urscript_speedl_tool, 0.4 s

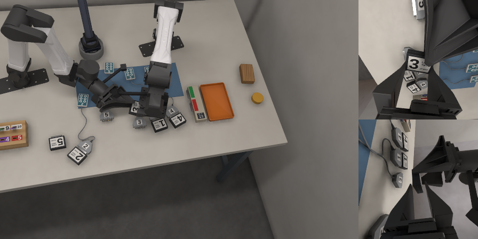R -18 1096 597, 79 18 -58, 20 -98 -3, 31. L 16 1101 577, -4 100 1, 11 -1 99, 54. Camera 1984, 13 89 44, 99 -15 0

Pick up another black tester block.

speedl(in_tool([-0.006, -0.007, 0.073, 0.01, -0.01, 0.00]), a=5) # right
rq_move(160) # right
speedl(in_tool([0.000, 0.000, 0.000, 0.00, 0.00, 0.00]), a=5) # left
rq_move(105) # left
